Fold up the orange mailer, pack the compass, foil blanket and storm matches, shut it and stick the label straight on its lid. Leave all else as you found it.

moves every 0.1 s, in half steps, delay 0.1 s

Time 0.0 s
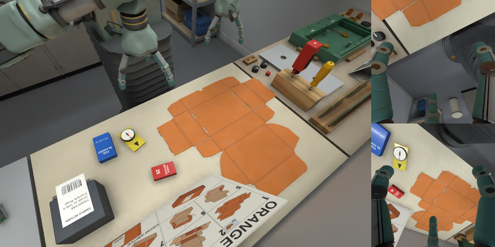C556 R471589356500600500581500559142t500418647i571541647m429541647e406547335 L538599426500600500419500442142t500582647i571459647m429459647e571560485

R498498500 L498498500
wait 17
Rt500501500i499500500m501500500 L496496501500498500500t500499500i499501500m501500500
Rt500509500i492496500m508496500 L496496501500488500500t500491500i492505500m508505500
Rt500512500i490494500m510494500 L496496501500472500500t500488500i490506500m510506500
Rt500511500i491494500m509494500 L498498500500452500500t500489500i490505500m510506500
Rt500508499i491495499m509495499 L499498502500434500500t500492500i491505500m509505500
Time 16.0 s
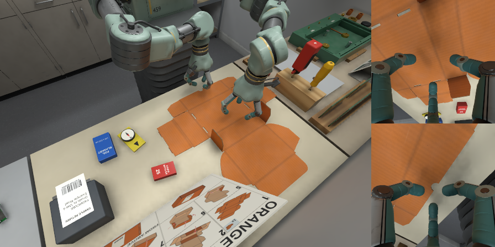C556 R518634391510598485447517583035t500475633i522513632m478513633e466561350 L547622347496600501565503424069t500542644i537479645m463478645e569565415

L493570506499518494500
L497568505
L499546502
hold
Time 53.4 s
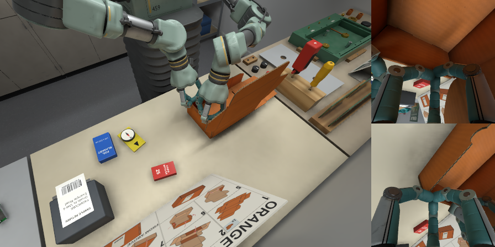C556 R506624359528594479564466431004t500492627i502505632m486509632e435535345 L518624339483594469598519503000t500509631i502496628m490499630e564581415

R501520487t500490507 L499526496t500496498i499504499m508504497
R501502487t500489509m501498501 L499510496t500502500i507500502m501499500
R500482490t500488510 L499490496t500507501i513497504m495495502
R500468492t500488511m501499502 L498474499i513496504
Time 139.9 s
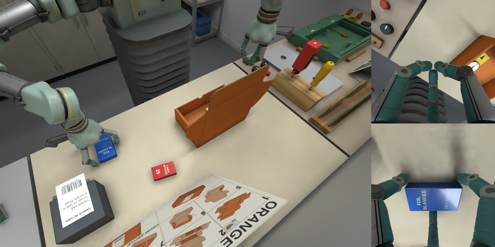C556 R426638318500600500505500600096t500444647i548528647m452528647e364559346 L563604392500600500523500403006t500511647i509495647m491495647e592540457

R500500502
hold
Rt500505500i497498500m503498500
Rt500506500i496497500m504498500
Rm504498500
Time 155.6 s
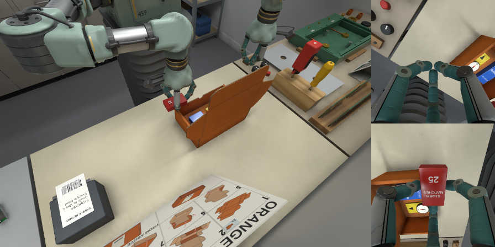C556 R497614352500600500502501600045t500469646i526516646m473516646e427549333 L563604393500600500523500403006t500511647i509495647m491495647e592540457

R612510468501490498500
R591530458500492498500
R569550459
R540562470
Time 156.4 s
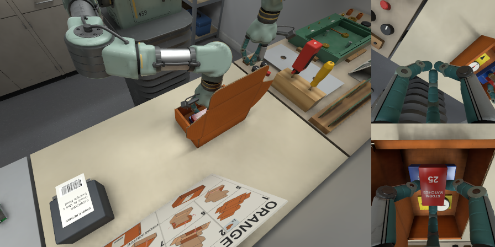C556 R519628345500600500495500600045t500469646i526515646m473515646e449557338 L563604393500600500523500403006t500511647i509495647m491495647e592540457

R496526501
hold
R499506502t500507498i493494497m506496498
Rt500502499i498498499m502499499
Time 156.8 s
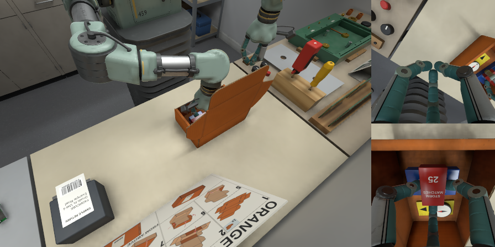C556 R519631345500600500496500600045t500469646i527515646m473515646e449560338 L563604393500600500523500403006t500511647i509495647m491495647e592540457

Rt500499500i501500500m499500500
R496498501t500498500i502501500m498501500
Rt500497500i503501500m497502500
Rt500496500i503502500m496502500
Rm497501500
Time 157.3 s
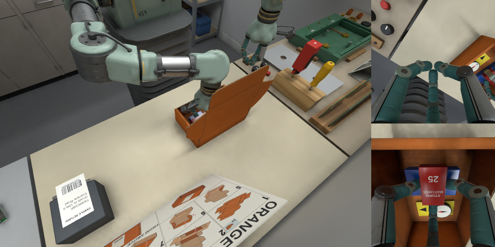C556 R519632345500600500496500600051t500466646i529516646m471517646e449560338 L563604393500600500523500403006t500511647i509495647m491495647e592540457

Rt500497500i503502500m498501500
R496494501
R498482500m499501500
R498466500m499501501
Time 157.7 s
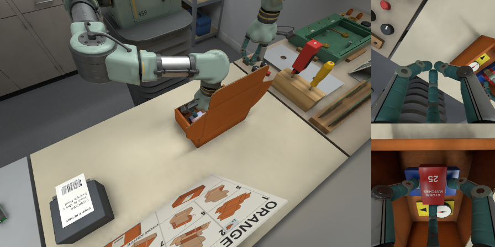C556 R518632345500600500496500600058t500463646i532518646m468518646e449560338 L563604393500600500523500403006t500511647i509495647m491495647e592540457

R499442502
R494426501500496500500i499500500 L496494499t500499500
R485426495500488498500t500504499i495497499m505497499 L494480491500506500500
R471436488501474498500t500503500i497499500m503499500 L491460479500512498500i499500500m501500500
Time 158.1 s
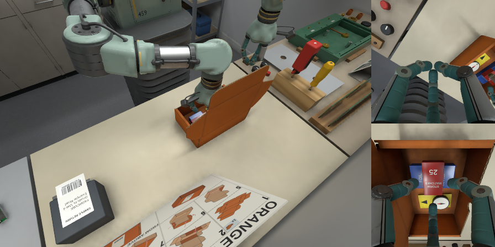C556 R518623345500600500494500600059t500462646i532519646m467519647e449555338 L563604392500600500523500403005t500511646i509495647m491495647e592540457

R451438476501458496500t500504500i497498500m504498500 L487432462497520497500
R435430470501442494500i497498500m503498500 L483410446497526497500t500496500i496502500m504502500
R423422462500434492500i498499500m502499500 L479396437495532497500t500495500i495503500m505503500
R420418463502428491500t500504500i497498500m504498500 L479392435495534497500t500495500i495503500m505503500
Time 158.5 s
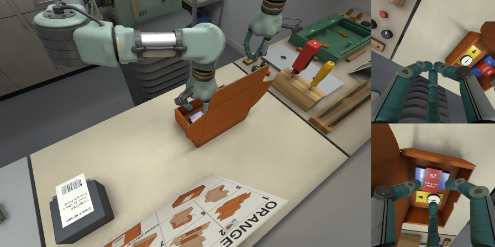C556 R511612341503600500471501596050t500467646i528516646m472516646e441548336 L562593386501600499512499401002t500509647i508495647m492495647e589535453

R420418463502428491500i497498500m504498500 L476394434495534495500t500496498i495503497m505503497
R423418462500426492500t500508500m504498500 L475400430495534495500t500495497i493504496m507504496
R433422458500426492500t500504500i497498500m504498500 L467412421497534495500t500494497i493504496m507504496
R446428453500424492500t500504500i497498500m504498500 L459428413497534495500
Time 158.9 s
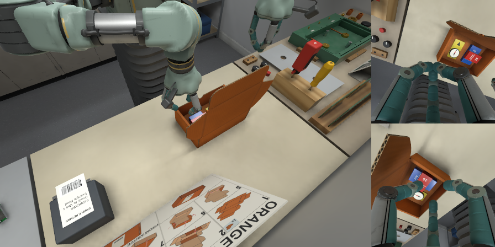C556 R497598334508600503431503573039t500474646i525514646m476514646e422537334 L558575373503600495490496401000t500507647i506496647m494496647e579522442

R472440443500420490500t500504500i497498500m504498500 L451446405497534495500
R501452434497418488500i497498500m504498500 L443458398494534493500t500495498
R531464423495414487500i497498500 L441468397495534495500
R551472418493414487500t500499500i499500500m500499500 L439474395495532495500
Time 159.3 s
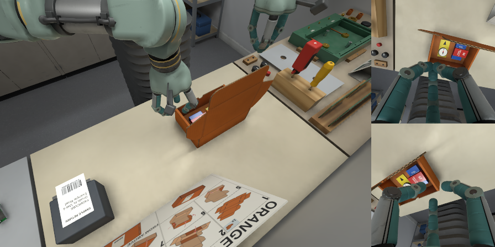C556 R496589323512599507407508535031t500477646i521512646m480512646e420533335 L549567356505600493471495405000t500507647i506496648m494496648e567517428

R553480428493424487500t500503499i496498499m504497498 L437482396497528495500
R545486444495440489500t500501500i498499500m500499500 L435488398497524495500
R527490467496462493500t500502499i498499499m503498499 L441494415497518497500
R513494485497480497500t500504499i494497498m506497498 L450496434497512497500
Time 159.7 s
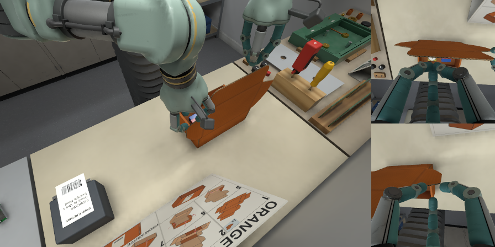C556 R504587312515598510401515499027t500479646i519511646m482510646e430533336 L539565339506599491457495410000t500507647i506496648m494496648e550517413

Rt500499501i500500501m499501501 L469496462
R501496504t500501500i499499500m501500500
Rt500497502i503501502m496502502
Rt500499501i502501501 Li494503496
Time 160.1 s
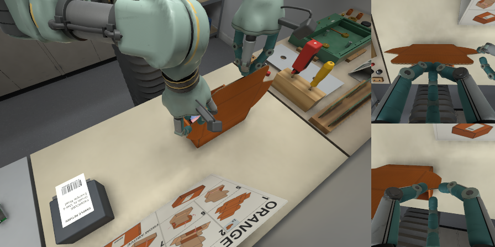C556 R504587311515598509401515496024t500479646i517510646m483510646e431533337 L535565333507599490454495411000t500507647i506496648m494496648e543518409

Lt500496498
Rm499501500 Lm506503497
L499504504i494503497
L499516506
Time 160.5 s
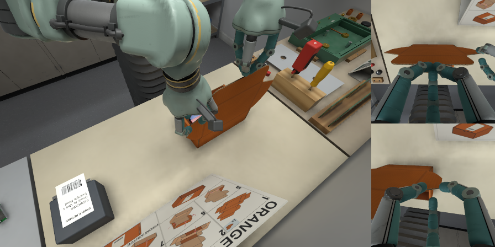C556 R504587312515598509401515496027t500478647i519511646m481511647e431533337 L536565333507599490455494411000t500507647i507496647m494496648e543518408

L499524506
L501526506
L499520506
L497512513
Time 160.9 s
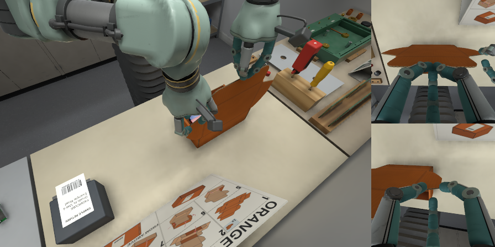C556 R504587312515598509401515496027t500478647i519511646m481511646e431533337 L535568333507599490455494411000t500507647i506496647m494496648e545519409

L490512519500502500500
L486514526498502500500
L482514529496502499500
L481516531493500497500
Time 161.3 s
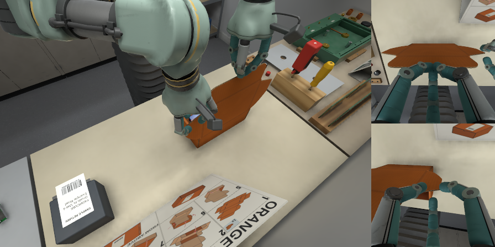C556 R504587312515598509401515496027t500478647i519511646m481511646e431533337 L534568337508599488454493412000t500507647i506496646m493496648e549518411

L481518531490500494500t500496497
L481520531488500493500m506503496
L481524531488500493500t500497497i496502498
L481530531486500491500
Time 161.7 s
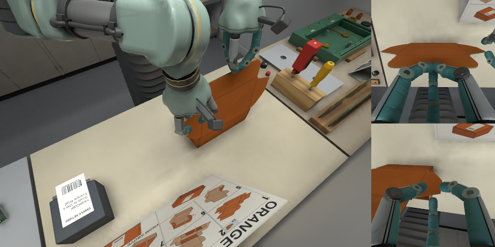C556 R504587312515598509401515496027t500478647i519511646m481511646e432533337 L531569342512598482454489412000t500508646i505497646m493496647e554517416

L477538534486500491500i496501499m505503497
L474550539486500491500
L473564541486500491500
L474574539483500490500t500497499
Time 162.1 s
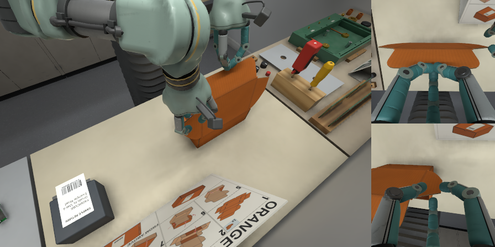C556 R504586312515598509401515496027t500478647i519511646m481511646e432533337 L527573347517595475453485413000t500508646i505497645m493497647e557517419

L477572534484500492500
L482568529486502493500
L490562519
L496554509i496502498
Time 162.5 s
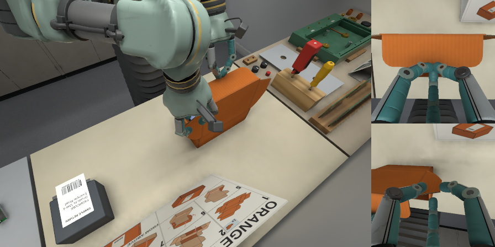C556 R504587312515598509401515496027t500478647i519511646m481511646e431533337 L524586351522592466452480415000t500508646i506496646m493497647e562522419

L500528502502500501500
L502488500510500506500
L506448492517498510500t500492496i491505494m511506493
L511420485524500515500t500482490i479512484m523513483
